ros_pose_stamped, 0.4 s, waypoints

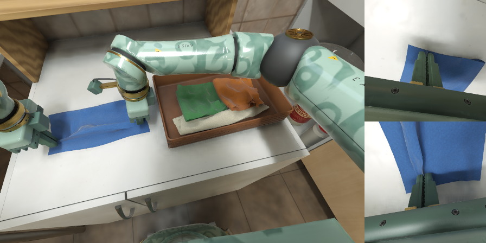R 504 82 15, -2 12 -99, 99 15 0, 2. L 465 323 14, 0 0 -100, 99 15 0, 2. Base. Head -8 60. Camera 236 -9 440, 49 -7 -87, -14 -99 0
right_pose: {position: {x: 0.5042, y: 0.0821, z: 0.0153}, orientation: {x: -0.649, y: -0.758, z: -0.040, w: 0.048}}
right_gripper: {position: 0.0019}
left_pose: {position: {x: 0.4652, y: 0.3234, z: 0.0140}, orientation: {x: -0.654, y: -0.757, z: 0.000, w: 0.000}}
left_gripper: {position: 0.0019}
base: {forward: 0.0000, left: 0.0000, turn_left: 0.000}
head: {pan: -0.138, tilt: 1.048}

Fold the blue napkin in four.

right_pose: {position: {x: 0.4942, y: 0.0803, z: 0.0126}, orientation: {x: -0.649, y: -0.758, z: -0.040, w: 0.049}}
right_gripper: {position: 0.0270}
left_pose: {position: {x: 0.4548, y: 0.3222, z: 0.0134}, orientation: {x: -0.653, y: -0.757, z: 0.000, w: 0.001}}
left_gripper: {position: 0.0307}
base: {forward: 0.0000, left: -0.0001, turn_left: 0.000}
